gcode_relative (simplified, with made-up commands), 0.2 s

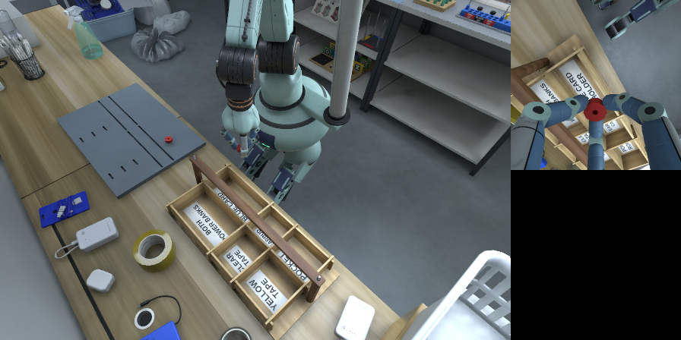R 253 162 200, 1 -1 -100, -48 88 -1, 20, tips 0 -18 146, 16 8 146, -16 9 146. Base. Camera 604 620 810, -41 -47 -78, -75 66 0

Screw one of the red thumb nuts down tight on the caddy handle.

G91 G1 X3.2 Y48.0 Z0.0 A-0.1 B0.4 C12.3 S5.4
